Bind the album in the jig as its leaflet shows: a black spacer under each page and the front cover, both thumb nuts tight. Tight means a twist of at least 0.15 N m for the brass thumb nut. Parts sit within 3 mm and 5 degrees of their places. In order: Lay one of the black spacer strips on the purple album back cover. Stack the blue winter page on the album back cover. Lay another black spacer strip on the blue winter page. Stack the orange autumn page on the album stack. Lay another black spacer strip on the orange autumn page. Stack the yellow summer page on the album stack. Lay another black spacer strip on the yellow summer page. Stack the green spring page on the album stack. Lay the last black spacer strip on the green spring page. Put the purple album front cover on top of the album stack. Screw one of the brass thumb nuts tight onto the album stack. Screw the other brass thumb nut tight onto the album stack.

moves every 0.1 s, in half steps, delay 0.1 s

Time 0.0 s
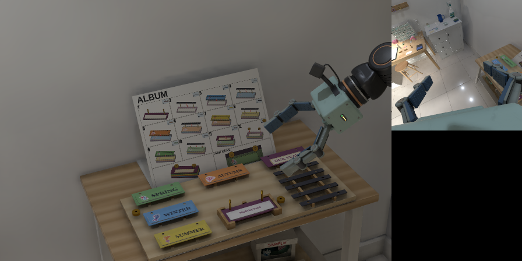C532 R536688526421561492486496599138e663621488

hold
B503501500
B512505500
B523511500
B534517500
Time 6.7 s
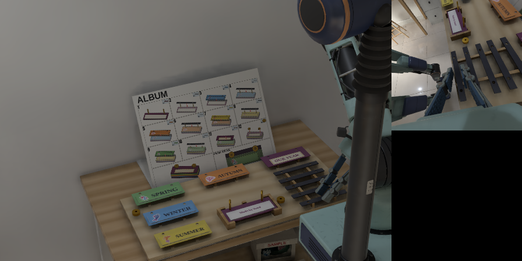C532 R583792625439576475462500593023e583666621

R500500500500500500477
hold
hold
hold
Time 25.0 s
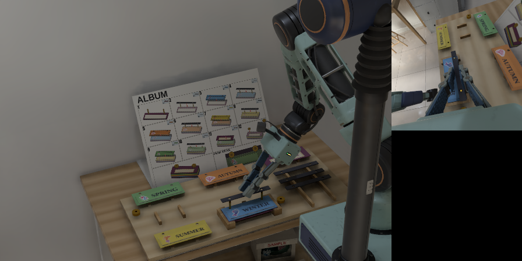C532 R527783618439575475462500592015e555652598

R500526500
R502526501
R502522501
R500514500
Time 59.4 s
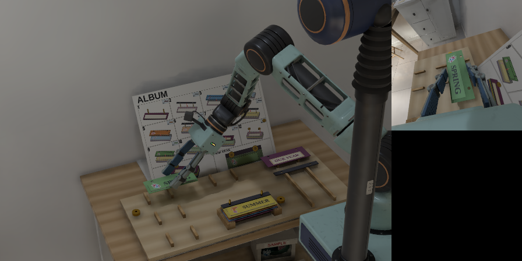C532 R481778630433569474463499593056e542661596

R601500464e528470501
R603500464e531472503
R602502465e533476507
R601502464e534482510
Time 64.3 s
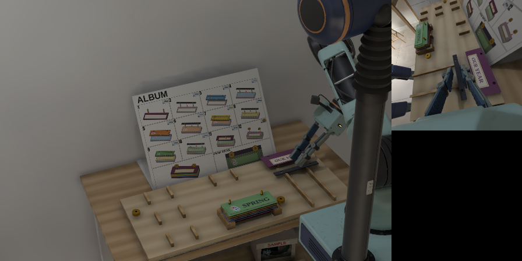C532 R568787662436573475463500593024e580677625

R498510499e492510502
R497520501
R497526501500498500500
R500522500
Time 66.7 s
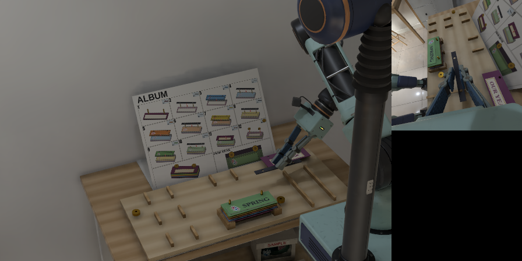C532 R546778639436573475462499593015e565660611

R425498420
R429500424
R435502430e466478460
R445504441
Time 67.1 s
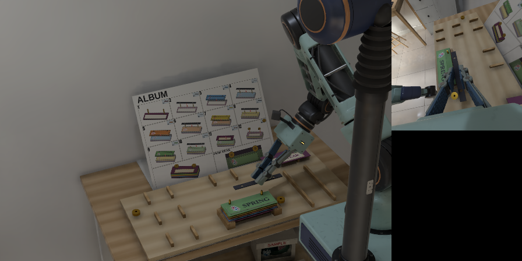C532 R531779623437573474462500593015e558653601

R462506459
R481508478
R491506492
hold
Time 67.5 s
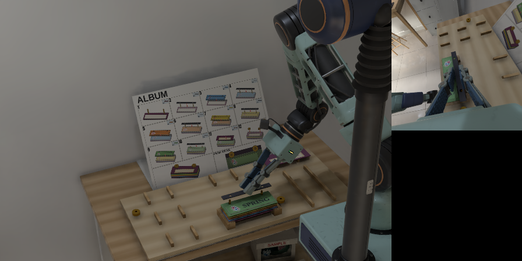C532 R527780618436573474462500592015e556652599

R498500499
hold
R500500500
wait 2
R500506500
R501510498
R501510498
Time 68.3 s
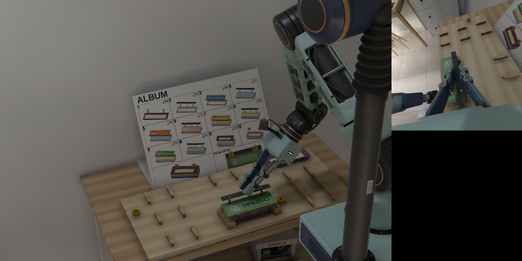C532 R527781618437573474462500592015e555653599

R500510500
R500512500
R500514500
hold
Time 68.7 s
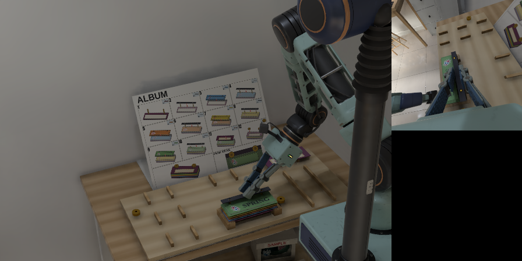C532 R527783618436573474462500592015e555655601

hold
R500500500
hold
R500500500500498500510
R500500500500498500507
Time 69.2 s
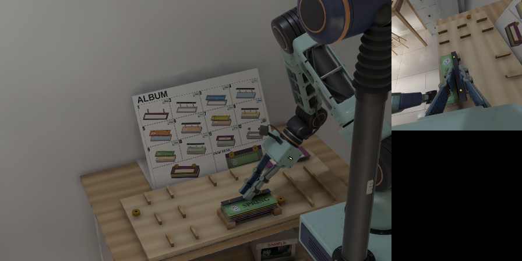C532 R527784618437573474462500592015e555655601

hold
hold
R500498500
R500490500
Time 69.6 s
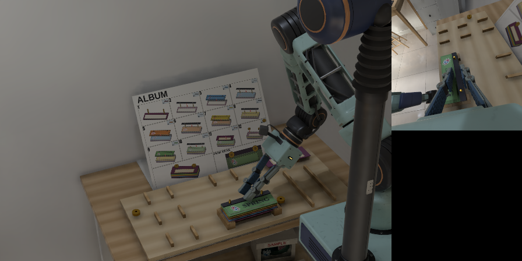C532 R527784618437573473461500592022e555655601

R503480507500500500540
R514474523500500500540
R526476545500502500540
R538484567500502500538e517514522
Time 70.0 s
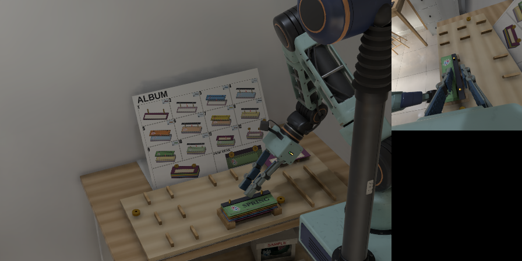C532 R529780622437573474461500592034e557653601

R548494580499500502500e519530538
R551500584
R551500587
R550500586499502502500
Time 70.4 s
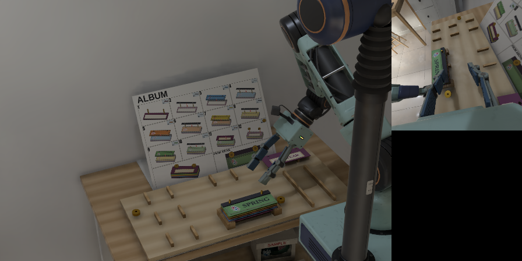C532 R539778639436572473462500592067e563660610

R550500586
R550500586
R550502586502502501500e534548540
R550512586e537558542
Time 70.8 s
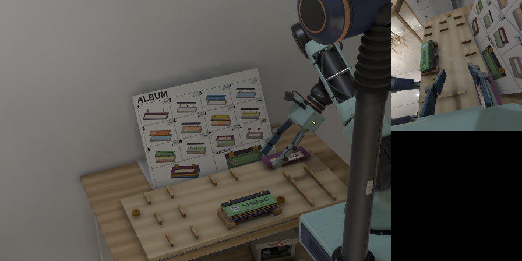C532 R550778658436572473462501592067e571670620

R547520579e543564541
R542530569
R531536555
R518528535
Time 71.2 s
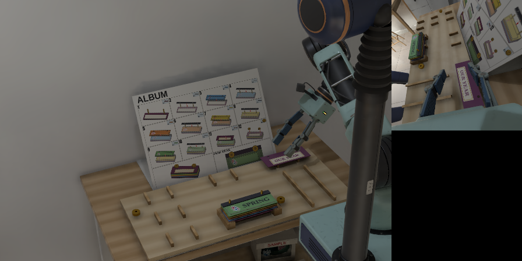C532 R560783674435571473462501593067e580684628

R509518520
R504508509
R502504504
hold
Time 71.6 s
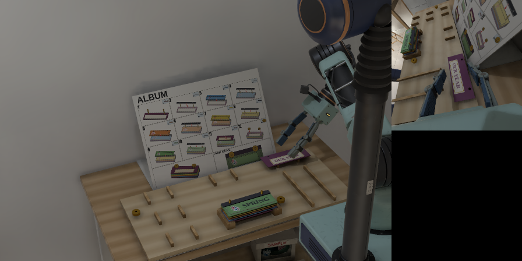C532 R562786679435571474462500593067e582688629

hold
hold
R497510501
R497520501
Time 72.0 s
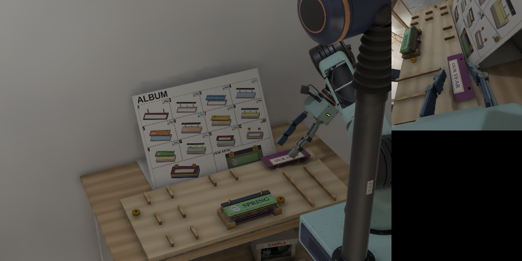C532 R562787679435572474463500593067e582688629

R498524499
R500522500500498500500
R500514500
R500506500500500500500
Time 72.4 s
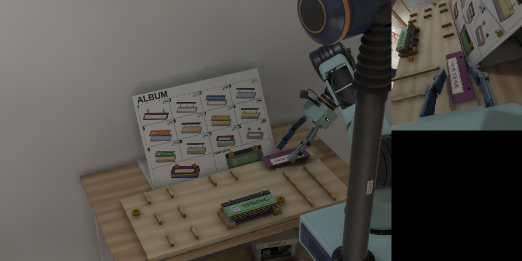C532 R562791679435571473462500592067e582692630

hold
hold
hold
R500500500500500500460
R500500500500500500460
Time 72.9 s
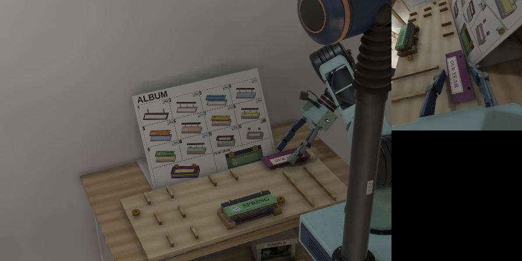C532 R562792679435571474462500593066e582691630

R500500500500500500460
R500500500500500500460
R500500500500500500490
R500500500500500500490
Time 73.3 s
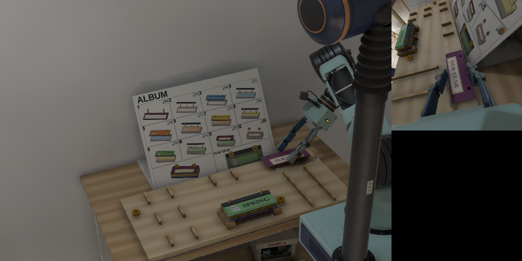C532 R562792679435571474462500593057e582691630

R500494500500500500490
R500484500
R498464496
R495442490
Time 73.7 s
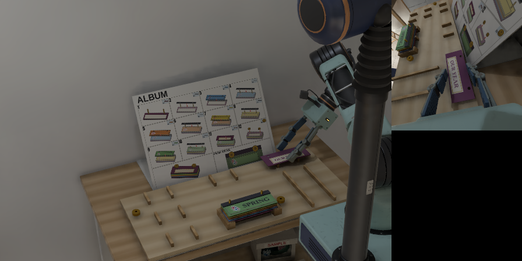C532 R562789678435571474462500593056e582688629

R484440466e470438476
R466458434e451430464
R453480413
R451492405
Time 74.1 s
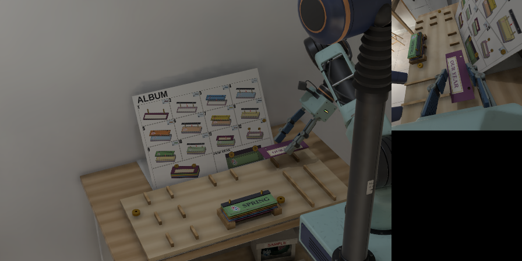C532 R556779668435572475463499593056e573673622

R452498403
R451500402
R450500400e460456455
R452500403
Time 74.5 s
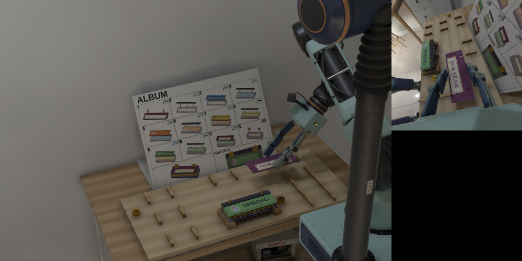C532 R546778647435571474463499593056e565661612

R451500402
R451500402
R454500409
R459502419e476476463
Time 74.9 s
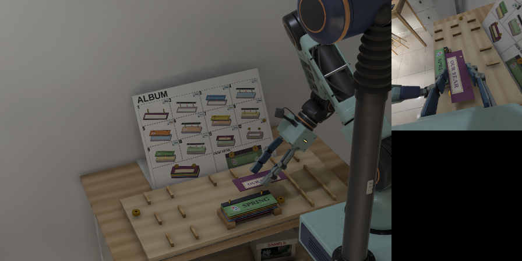C532 R535778626435572474462500593056e560653602

R470506439
R482510460
R492508483
R495504492
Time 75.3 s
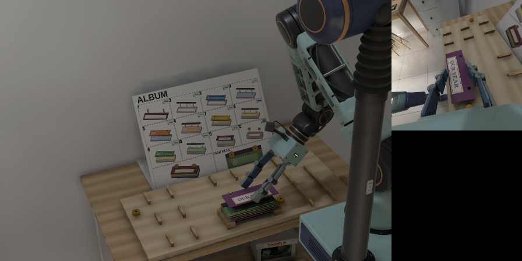C532 R530780614435571474462500593056e557651599

hold
hold
hold
R500504500
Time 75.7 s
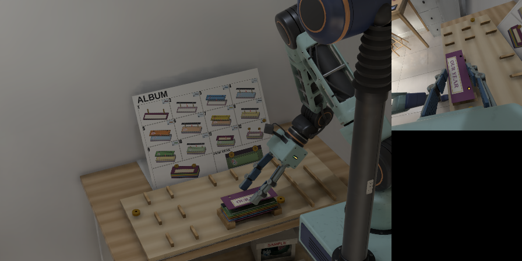C532 R529780613435571473462500593056e557651599

R500508500
R500510500
R500512500
R500514500
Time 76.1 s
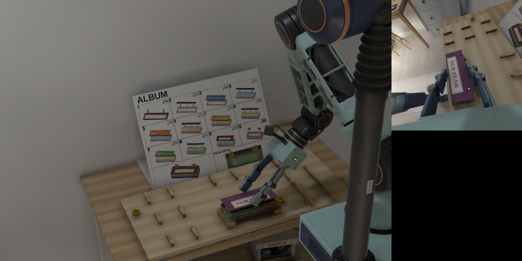C532 R529782613435571473462500592056e556653600

R500514500
R500508500
hold
hold
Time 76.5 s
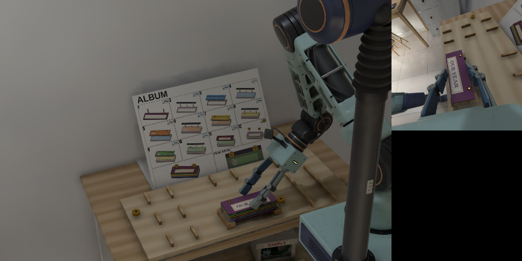C532 R529784613435571473462500593056e556654601

R500500500500500500510
R500500500500500500507
hold
hold
hold
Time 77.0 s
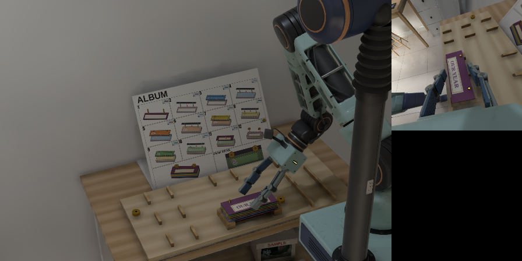C532 R529784613435571473462500593064e556654601

R500492500
R500484500503496502500
R497474501522476507500
R490468501544452513500
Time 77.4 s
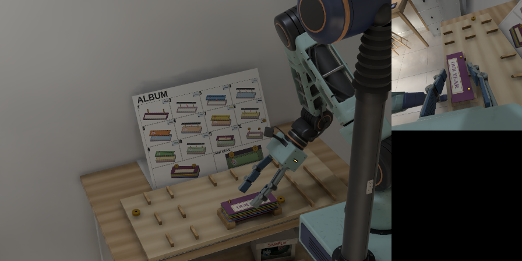C532 R529781613436572474455493589064e557651599

R468470501560434514500e495466456
R447478502568422512472e484468447
R425486502570416509500e475472442
R412492504572412506500e470478439
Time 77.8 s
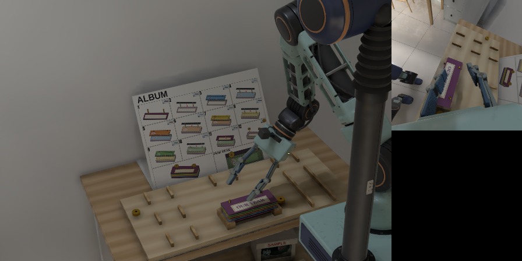C532 R518776614443579475420454538051e554644589

R406500502569410499500e462488440
R401506503567404495500e454500442
R402506504559406490500e448512448
R401504503554402487500e442520446
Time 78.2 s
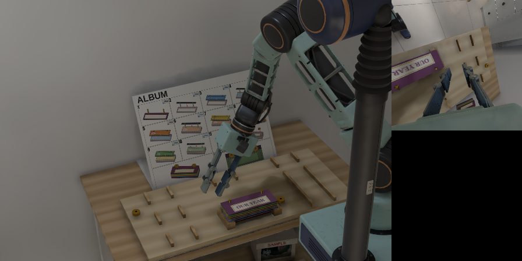C532 R497776614461591483422458455036e544644576

R399500502549398486500e437532450
R396498503543396485500e435544454
R398498504537394483500e437556465
R402500504530394483500e440564479
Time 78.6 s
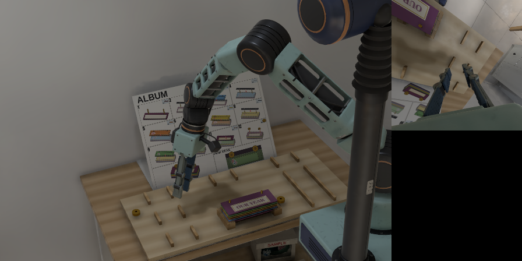C532 R475776615483598492479488403036e530654567

R402502504524392484500e444574495
R404506506517392487500e453580511
R410512504511392490500e461586525
R419520508506390494500e470590533
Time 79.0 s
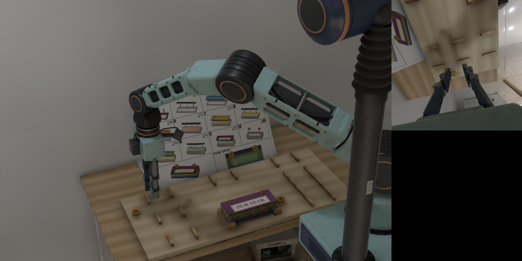C532 R454777615499600499559499419036e519672569

R446534506503392499500
R470546502501396503500
R486538500500408504500
R494526501500426504500
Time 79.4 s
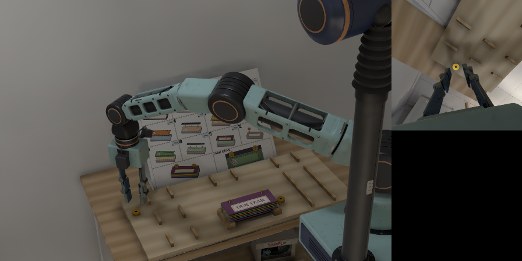C532 R446786616501600500599499489036e517685575

R499510502499456502500
R500504500500480500500
hold
hold
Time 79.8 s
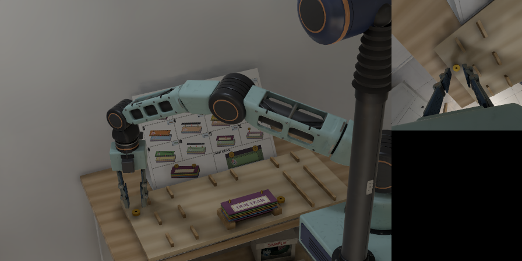C532 R446787616501600500600499504036e517685576

hold
hold
R500504500500504500500
R500506500500508500500
R499510497500516500500
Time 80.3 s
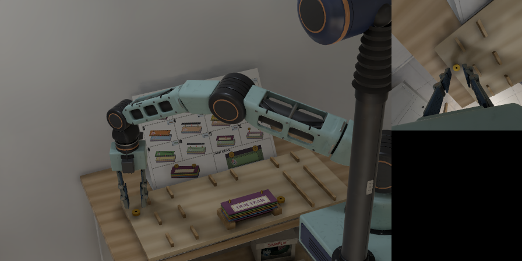C532 R446787616500600500600500502036e517685576

R498514496500524500500
R499518497500524500500
R500518500500518500500
R500518500500510500500
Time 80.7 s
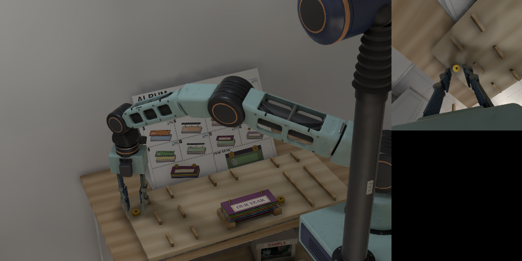C532 R446791615500600500599500486036e516688576

R499520497
R500514500
R500506500
hold
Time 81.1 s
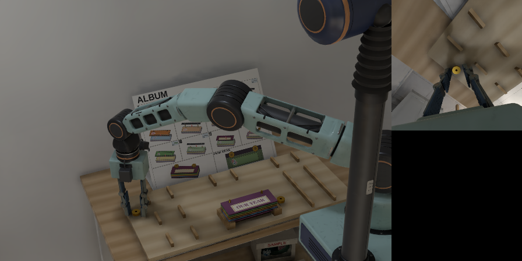C532 R446794615501600500599499483036e516690576

R500500500500500500482
hold
hold
R500500500
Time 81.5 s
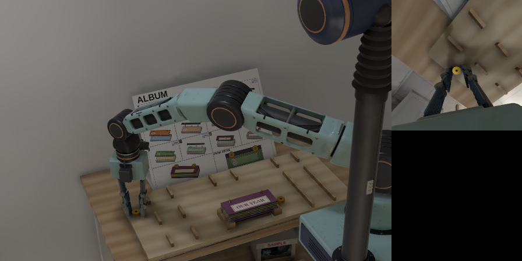C532 R446794615501600500599499483022e516690576

hold
hold
R500498500500500500493
R500488500
R500474500
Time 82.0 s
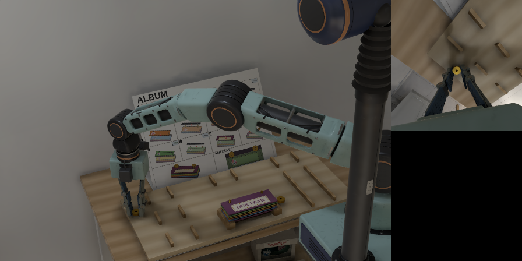C532 R446793615501600500599499483022e516689576

R503450499500500500504e506466490
R512434500500500500500e511448486
R542438501e523420486
R578458504e535406486
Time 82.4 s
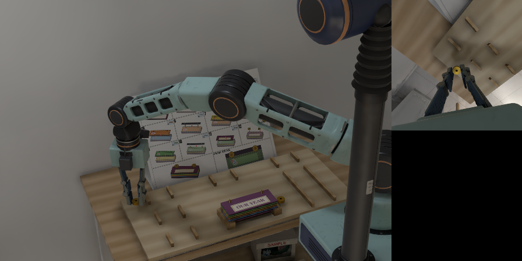C532 R452780616500600500599500483022e519677573

R599480504
R608494505
R609500503
R608500505
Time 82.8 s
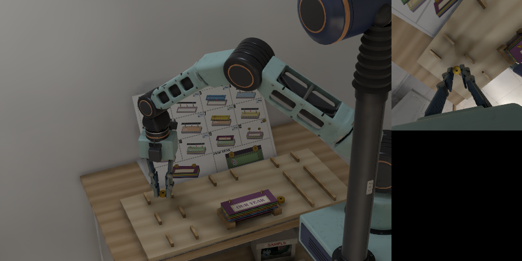C532 R475779617499600500599501483022e529658572

R608500505e544448502
R607502504e542454501
R608502505e544458505
R606500505e547462508
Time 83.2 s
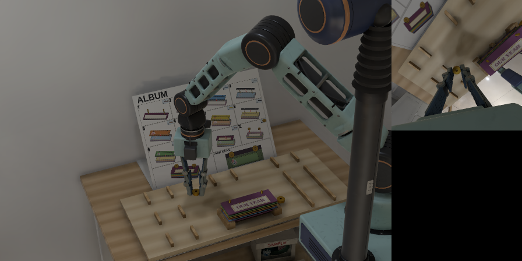C532 R496779618500600500599501483022e539647573

R594500505e541468510
R579500503e533476507
R553500503e523484505
R535500501e514490504
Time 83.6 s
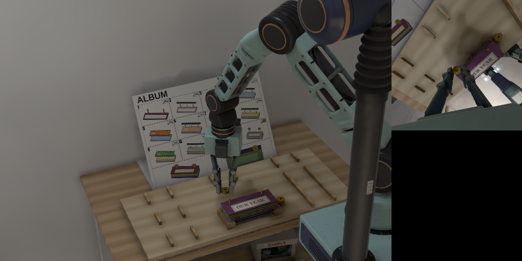C532 R513779619500600500599500483022e547641575

R519500500e506496502
Re503500499
R502500501
hold
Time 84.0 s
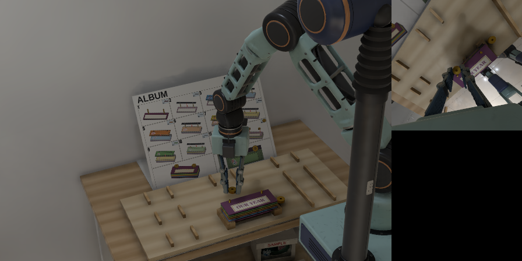C532 R516779619500600500599500483022e548641575

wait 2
R497500493
R494502487
R492502479
R491502473
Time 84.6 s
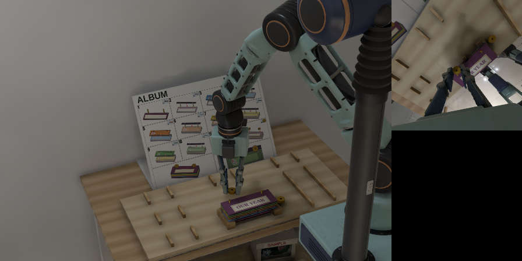C532 R515780616500600500599500483022e548641574

R492500476
R492502483
R495504492
R499506497
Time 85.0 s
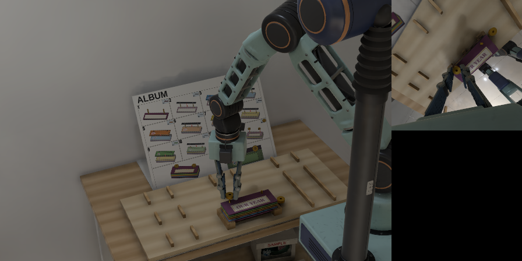C532 R513780612500600500599500483022e547640572

R500506500
R500508500
R500508500
R500508500
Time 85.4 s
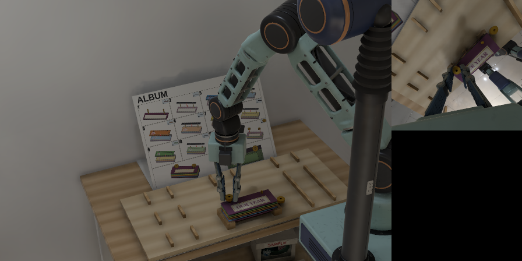C532 R513781612501600500599500483022e546641573

R500504500
R500504500
hold
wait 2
R500502500500532500500e488502490
